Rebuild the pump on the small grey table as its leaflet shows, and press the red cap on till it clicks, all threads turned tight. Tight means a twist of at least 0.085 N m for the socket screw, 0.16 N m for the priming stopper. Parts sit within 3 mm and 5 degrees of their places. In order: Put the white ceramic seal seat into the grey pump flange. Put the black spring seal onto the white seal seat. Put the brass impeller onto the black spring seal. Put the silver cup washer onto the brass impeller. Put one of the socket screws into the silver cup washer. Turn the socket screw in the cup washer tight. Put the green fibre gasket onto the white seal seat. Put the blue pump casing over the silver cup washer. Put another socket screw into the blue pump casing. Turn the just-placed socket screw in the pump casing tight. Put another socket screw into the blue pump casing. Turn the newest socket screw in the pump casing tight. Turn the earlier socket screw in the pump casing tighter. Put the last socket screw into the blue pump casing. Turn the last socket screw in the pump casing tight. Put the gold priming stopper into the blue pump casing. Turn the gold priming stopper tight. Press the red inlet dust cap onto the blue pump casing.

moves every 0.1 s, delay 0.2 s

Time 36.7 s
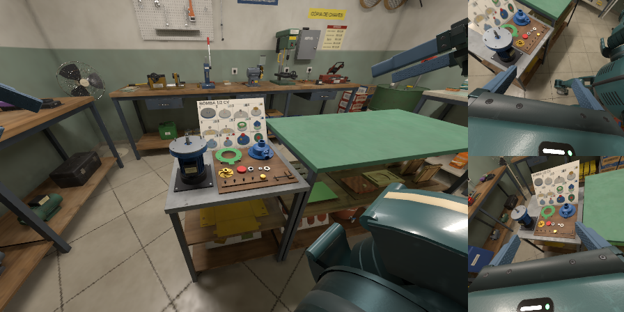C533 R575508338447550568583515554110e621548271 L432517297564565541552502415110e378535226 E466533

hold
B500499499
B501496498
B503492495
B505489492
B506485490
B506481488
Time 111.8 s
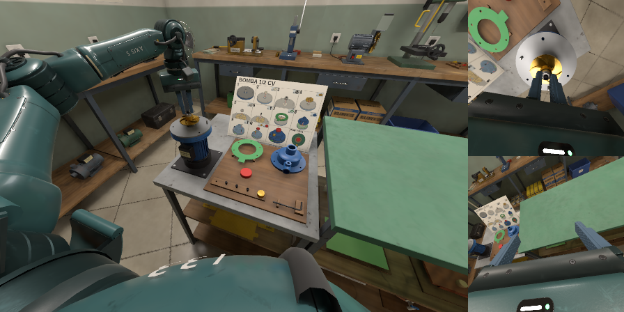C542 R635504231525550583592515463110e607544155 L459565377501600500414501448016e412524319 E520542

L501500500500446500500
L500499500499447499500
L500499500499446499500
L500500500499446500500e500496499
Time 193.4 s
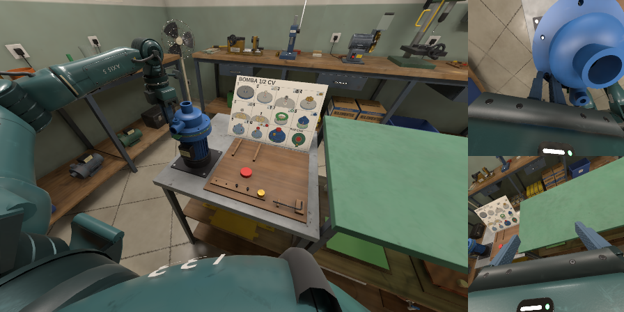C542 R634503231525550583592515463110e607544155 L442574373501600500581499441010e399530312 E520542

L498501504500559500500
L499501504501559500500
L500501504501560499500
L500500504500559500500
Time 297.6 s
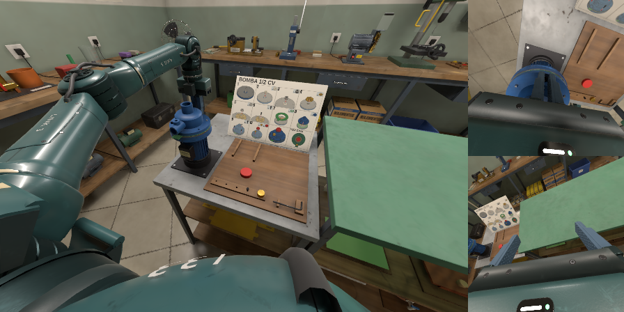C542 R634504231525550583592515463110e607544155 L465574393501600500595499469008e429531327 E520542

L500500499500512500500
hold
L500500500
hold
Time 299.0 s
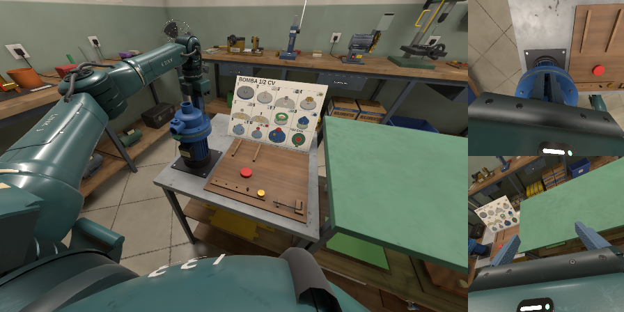C542 R634504231525550583592515463110e607544155 L466574392501600500579499439009e429531327 E520542

hold
hold
L500500500500504500500
L500500500500507500500
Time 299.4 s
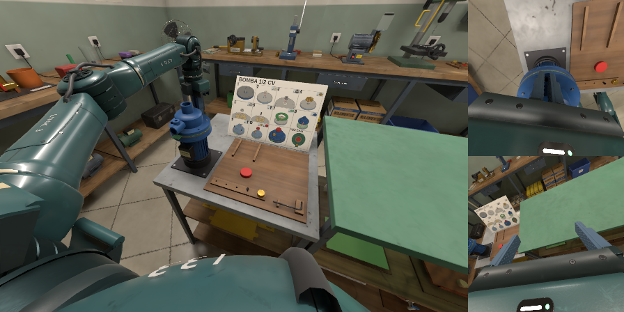C542 R634504231525550583592515463110e607544155 L466574392501600500576499435009e429531327 E520542

L500500500500505500500
hold
hold
L500500500500504500500
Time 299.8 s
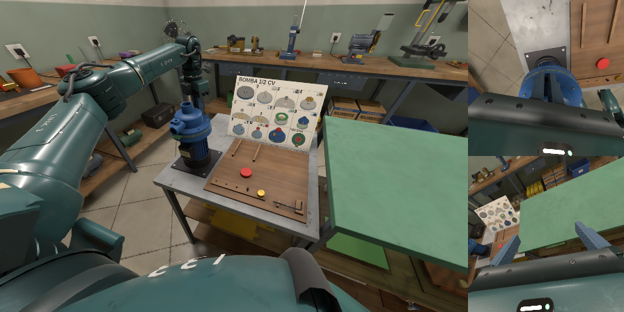C542 R634504231525550583592515463110e607544155 L466574392501600500572499431009e429531327 E520542

L500500500500508500500
hold
hold
hold
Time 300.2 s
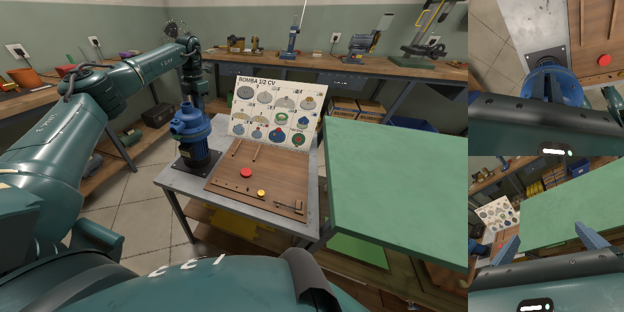C542 R634504231525550583592515463110e607544155 L466574392501600500567499426009e429531327 E520542

L500500500500501500510
L500500500500501500505
hold
hold
L500500500500492500500
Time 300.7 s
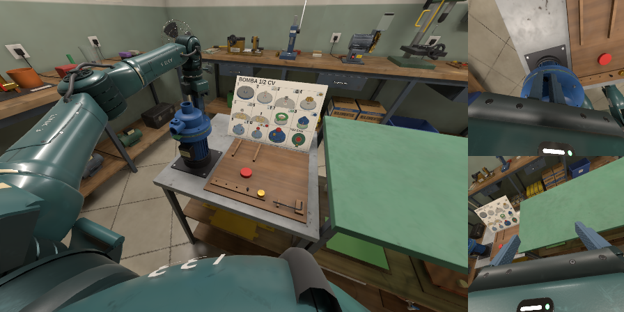C542 R634504231525550583592515463110e607544155 L466574392501600500566499425014e429531327 E520542

L499500500500477500500
L498500500500468500500
L499500500500465500500e499497500
L500501500500472500500
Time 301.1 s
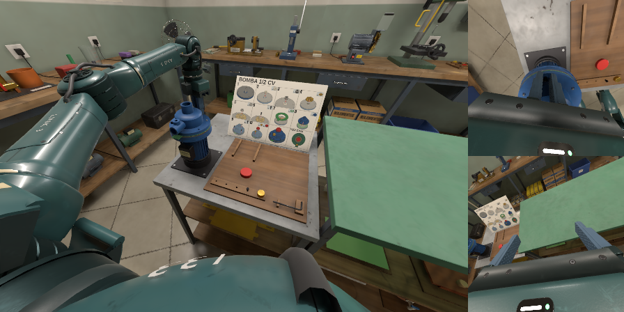C542 R634504231525550583592515463110e607544155 L466574392501600500581499442014e429531327 E520542

L500500500500487500500
hold
hold
hold
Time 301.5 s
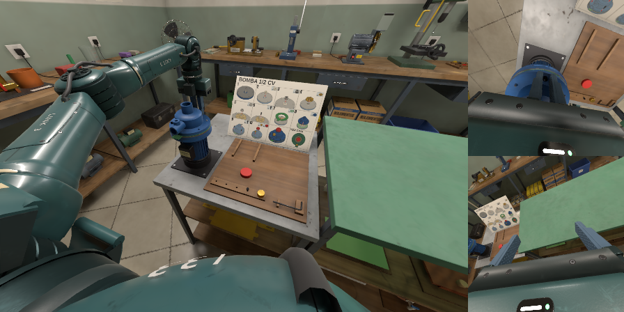C542 R635504231525550583592515463110e607544155 L465574392501600500596499470014e428530327 E520542

L500500500500500500486
hold
hold
hold
hold
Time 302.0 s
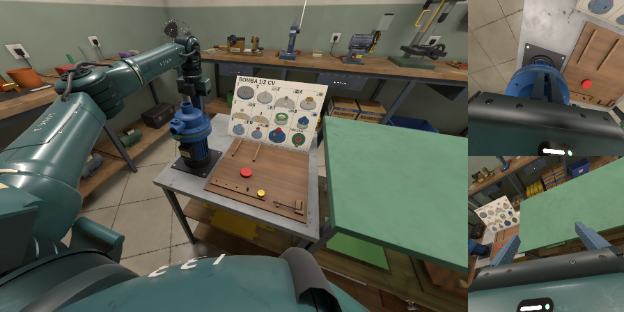C542 R634504231525550583592515463110e607544155 L465574392501600500596499470008e428530327 E520542

hold
L500500500500507500500
L500500500500513500500
L500500500500515500500
L500500500500515500500
L500500500500512500500
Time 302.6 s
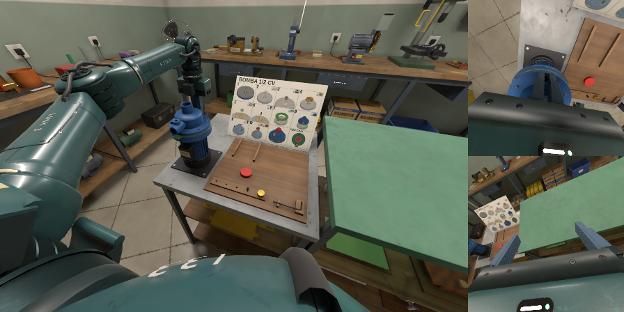C542 R635504231525550583592515463110e607544155 L465574392501600500591499459008e429530327 E520542

L500500500500508500500
L500500500500505500500
L500500500500505500500
L500500499500506500500
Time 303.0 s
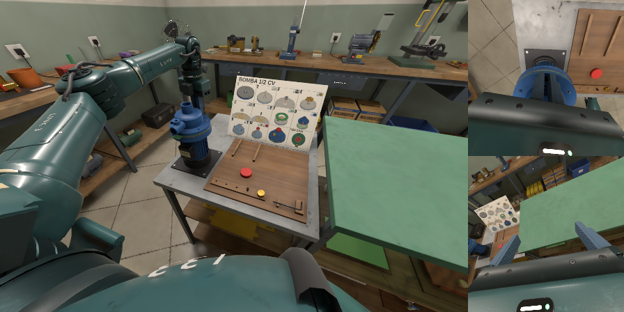C542 R634504231525550583592515463110e607544155 L466574392501600500584499445009e429530327 E520542

L500500499500505500500
L500500500500505500500
L500500500500505500500
L500500500500506500500
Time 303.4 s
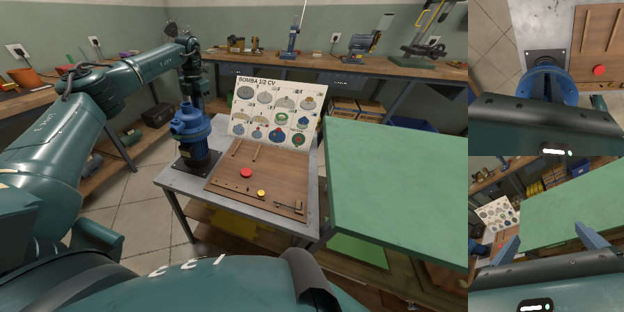C542 R634504231525550583592515463110e607544155 L466574392501600500580499440009e429530327 E520542

L500500500500506500500
L500500500500505500500
L500500500500506500500
L500500499500510500500
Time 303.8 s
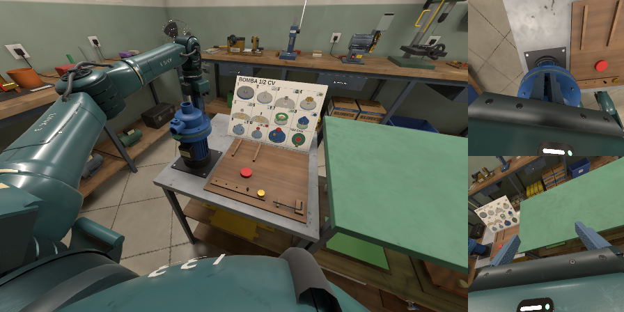C542 R634504231525550583592515463110e607544155 L466574392501600500574499433009e429530327 E520542

L500500499500512500500
L500500500500509500500
hold
hold
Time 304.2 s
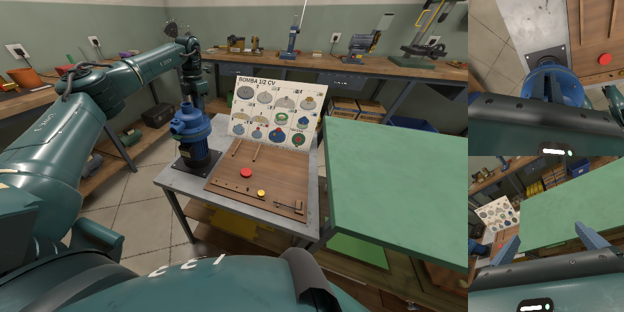C542 R634504231525550583592515463110e607544155 L466574392501600500564499423009e429530327 E520542

L500500500500500500510
L500500500500500500504
hold
hold
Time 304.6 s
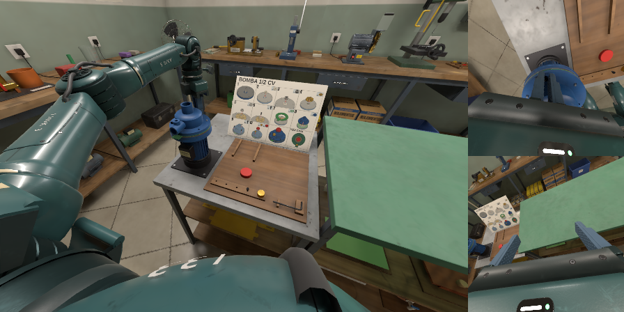C542 R634504231525550583592515463110e607544155 L466574392501600500562499422014e429530327 E520542

L500500500500497500500
L500500500500482500500
L499499501500467500500
L499499501500460500500
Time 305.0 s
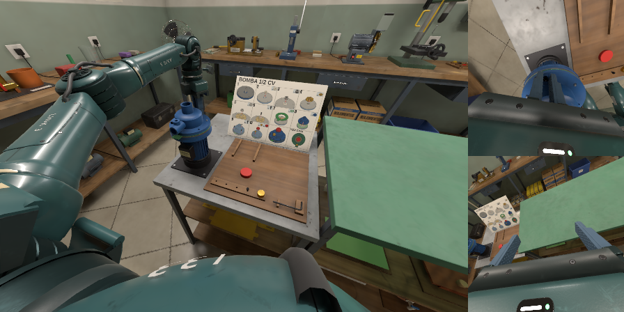C542 R634504231525550583592515463110e607544155 L466574392501600500566499425013e429530327 E520542

L499499500500462500500
L499499498500477500500
L499500498499492500500
L500500498
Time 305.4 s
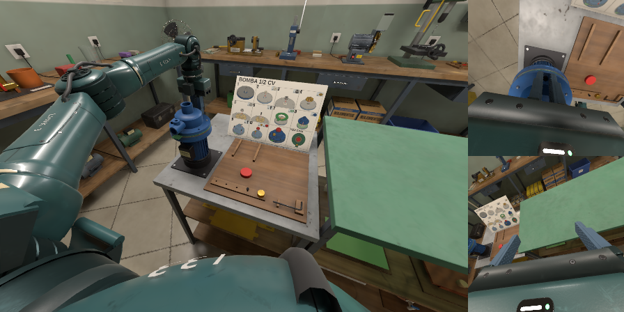C542 R634504231525550583592515463110e607544155 L465574392501600500596499471013e428530327 E520542

L500500499500500500500
hold
hold
L500500500500500500487
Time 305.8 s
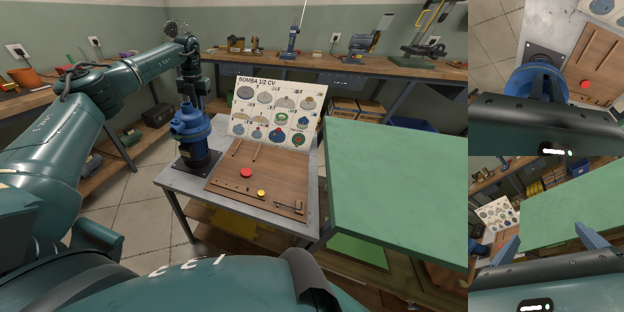C542 R634504231525550583592515463110e607544155 L465574392501600500597499474013e428530327 E520542

hold
hold
hold
hold
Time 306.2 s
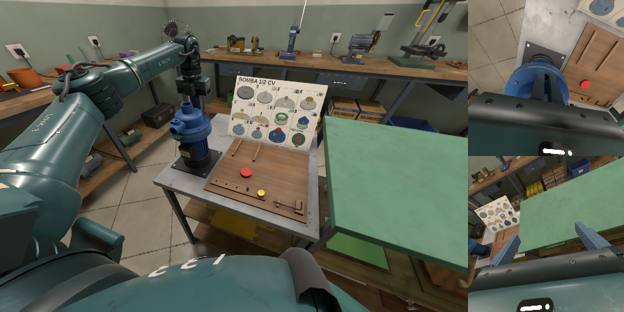C542 R634504231525550583592515463110e607544155 L465574392501600500597499474008e428530327 E520542

hold
L500501500500508500500
L500501500500514500500
L500501500500511500500
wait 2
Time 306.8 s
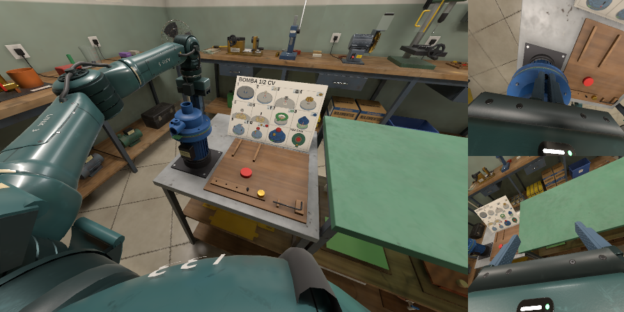C542 R634504231525550583592515463110e607544155 L465574392501600500593499462008e428530327 E520542

L500501500500507500500
L500501500500513500500
L500501500500509500500
hold
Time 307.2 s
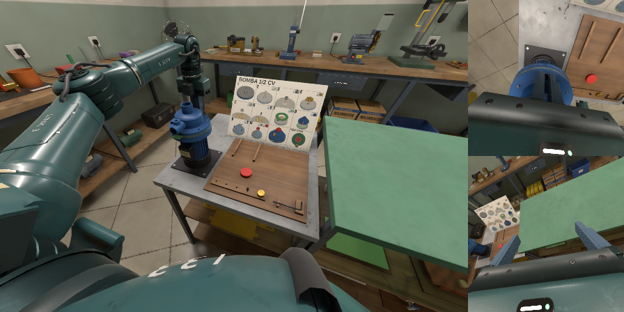C542 R634504231525550583592515463110e607544155 L465574392501600500589499454008e428530327 E520542

hold
L500501500500506500500
L500501500500511500500
L500501500500508500500
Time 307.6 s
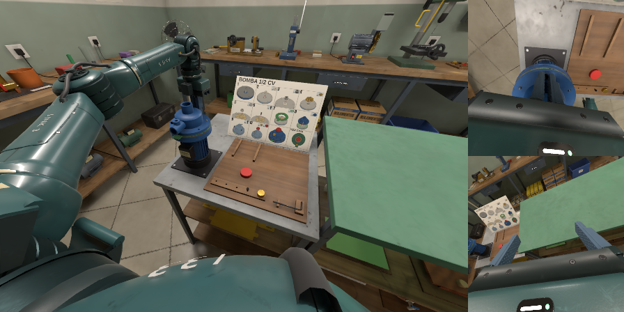C542 R634504231525550583592515463110e607544155 L465574392501600500586499449008e428530327 E520542

hold
L501500500500501500500
hold
hold
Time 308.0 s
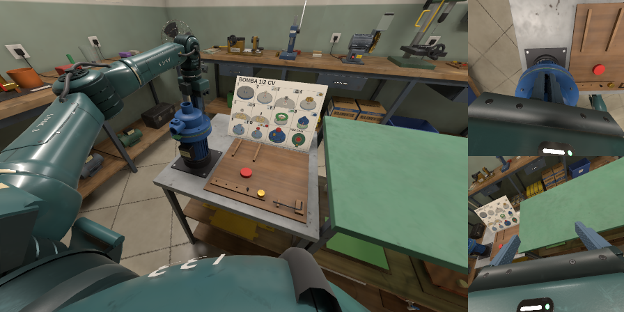C542 R634504231525550583592515463110e607544155 L465574391501600500581500441008e428530327 E520542

L501500500500500500510
L501500500500500500507
hold
hold
hold
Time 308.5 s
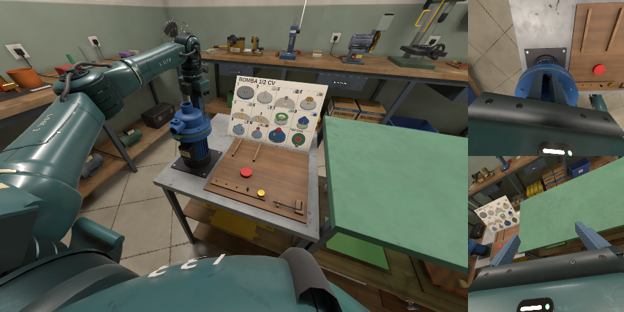C542 R634504231525550583592515463110e607544155 L465574391500600500581500441015e428530327 E520542

hold
L499492500
L499482500500501500500
L499470499500504499500
L497460497500507499500
L492453494500512500500
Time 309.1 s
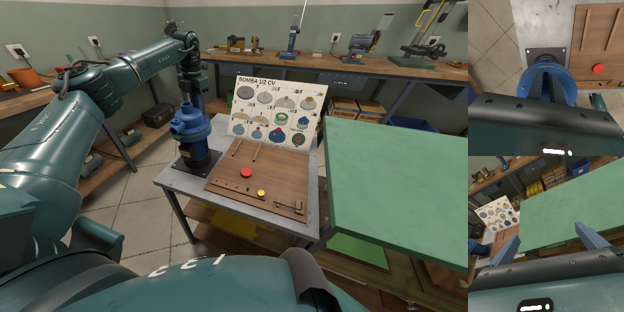C542 R634504231525550583592515463110e607544155 L465568391501600500580499440015e429527327 E520542

L487449490500516501500
L481452485500518500500
L475461481500519500500e478477486
L471481478500518500500e466483482
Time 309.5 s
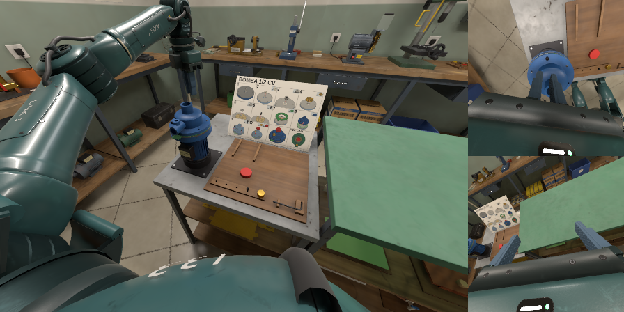C542 R634504231525550583592515463110e607544155 L461547388501600500566499425015e427517324 E520542

L470502478500517500500e459495481
L474526481499518500500e459508482
L480543484499519500500
L487551489500518500500
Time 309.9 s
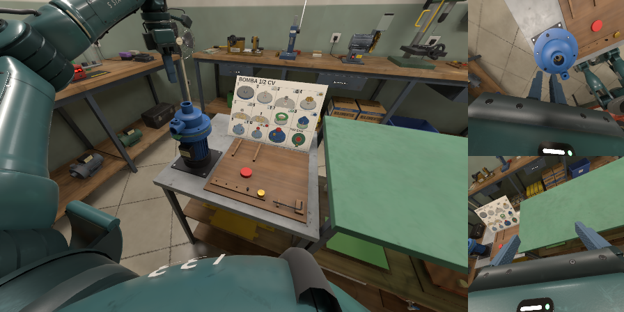C542 R635503231525550583592515463110e607544155 L448542379501600501543500410015e411514316 E520542

L493549494500515500500
L496541497500511500500
L498530499500506500500
L499519499500503500500
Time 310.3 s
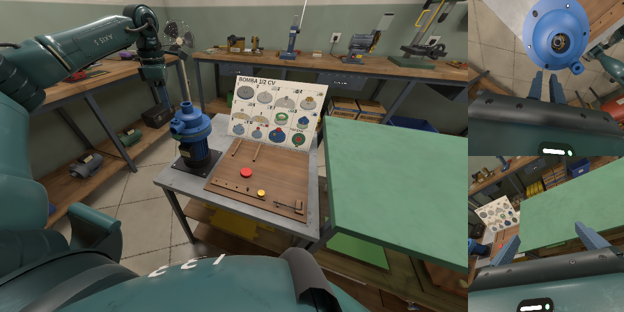C542 R634503231525550583592515463110e607544155 L443563375500600500519500402015e401524312 E520542

L500511500
L500505500
hold
hold
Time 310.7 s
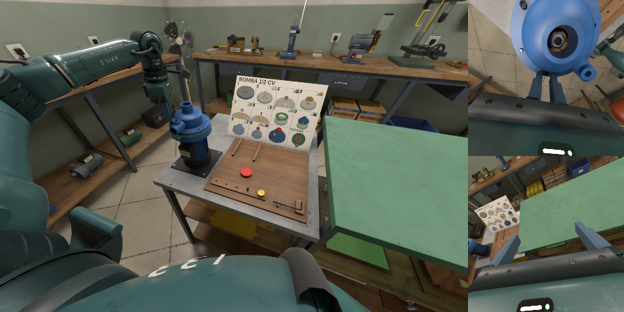C542 R634503231525550583592515463110e607544155 L443571374500600500515500401015e400526312 E520542

hold
L500503500499499499500
L501507500
L500507500
L500505500
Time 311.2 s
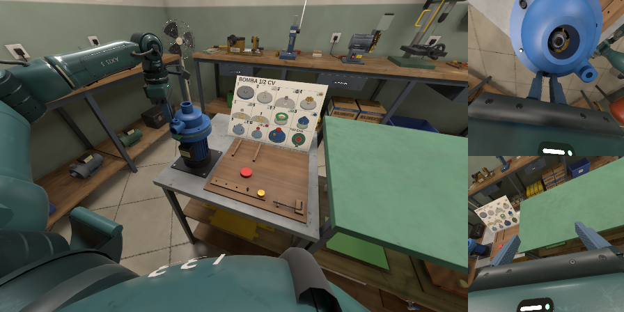C542 R634503231525550583592515463110e607544155 L443572374501600499516499401015e400527312 E520542

L500503500
hold
hold
hold
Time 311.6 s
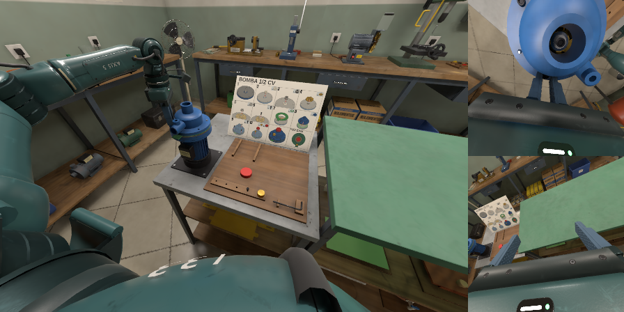C542 R634503231525550583592515463110e607544155 L443574374501600499516499401015e400527312 E520542

L500500500500500500485
hold
hold
hold
hold
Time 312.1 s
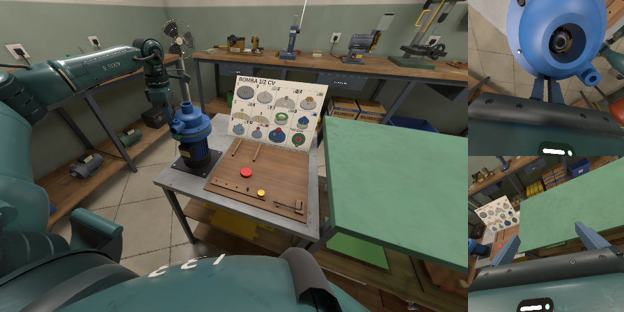C542 R634503231525550583592515463110e607544155 L443574374501600499516499401008e400527312 E520542

hold
L500500501500510500500
L500500501500519500500
L500500501501515500500
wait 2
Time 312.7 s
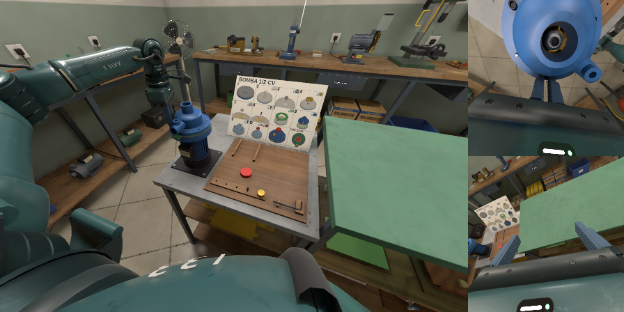C542 R634503231525550583592515463110e607544155 L443574374501600499499499400008e400527312 E520542

L500500501500508500500
L500500501500514500500
L500500501500510500500
hold
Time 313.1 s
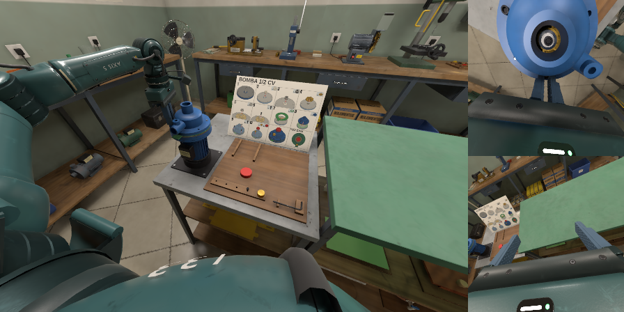C542 R634503231525550583592515463110e607544155 L443574374501600499489499401008e400528313 E520542

hold
L500500501501507500500e500497500
L500500501501513500500
L500500501500509500500
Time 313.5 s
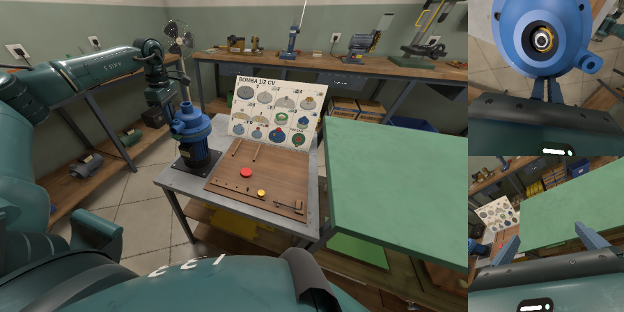C542 R635504231525550583592515463110e607544155 L443574374501600499482499402008e400527313 E520542

L500500501500503500500
hold
hold
L500500501500500500510
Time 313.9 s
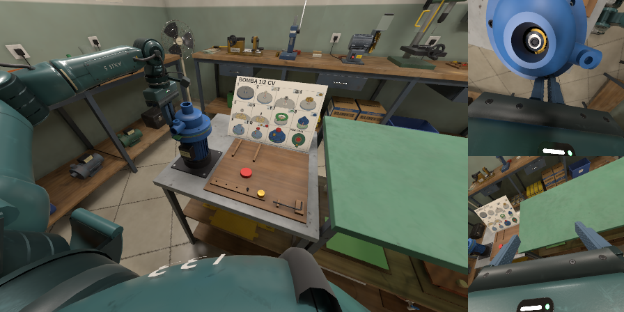C542 R634504231525550583592515463110e607544155 L443574375501600499471499404009e400527313 E520542

L500500501500500500504
hold
hold
L500500499500494500500
